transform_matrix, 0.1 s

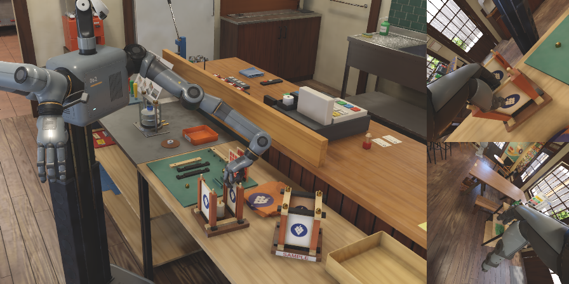R 417 -503 554, 0 -1 -100, 64 -77 0, 96, tips 17 -13 122, 29 106 123, 6 107 125, -18 107 121. L 576 218 168, 0 -6 -100, 68 73 -5, 14, tips 16 -31 124, 25 -62 125, 6 -61 125, -13 -42 58. Base. Camera 1273 -1203 1149, -44 78 -45, 87 50 2
right matrix: 0.771 0.637 -0.001 0.417 0.637 -0.771 -0.005 -0.503 -0.004 0.003 -1.000 0.554; gripper: 0.096; thumb: 0.017 -0.013 0.122; index: 0.029 0.106 0.123; middle: 0.006 0.107 0.125; ring: -0.018 0.107 0.121
left matrix: -0.735 0.678 0.002 0.576 0.677 0.733 -0.063 0.218 -0.044 -0.045 -0.998 0.168; gripper: 0.014; thumb: 0.016 -0.031 0.124; index: 0.025 -0.062 0.125; middle: 0.006 -0.061 0.125; ring: -0.013 -0.042 0.058
base: 0.000 0.000 0.000

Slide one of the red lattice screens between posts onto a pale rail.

right matrix: 0.771 0.637 -0.001 0.417 0.637 -0.771 -0.005 -0.503 -0.004 0.004 -1.000 0.554
left gripper: 0.020; thumb: 0.016 -0.028 0.124; index: 0.025 -0.065 0.125; middle: 0.006 -0.065 0.125; ring: -0.013 -0.040 0.064
